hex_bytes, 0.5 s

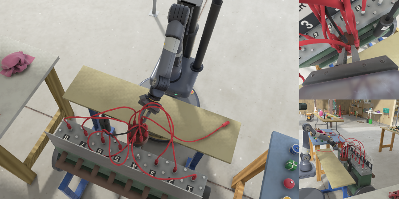R 14 1283 617, -39 76 -51, -80 0 60, 16. Base. Camera 1419, 4 87 50, 100 -4 0

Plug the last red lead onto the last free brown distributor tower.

710807909800800800FFF800800800
